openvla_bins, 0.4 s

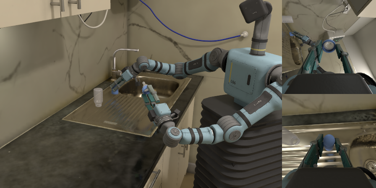R -148 -46 1757, -69 55 48, 39 -28 88, 34. L 34 -4 1256, -37 -72 59, 21 -68 -70, 41. Camera 657, 2 -93 -36

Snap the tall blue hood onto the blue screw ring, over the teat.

126 142 72 97 87 115 46 128 128 128 128 128 128 58
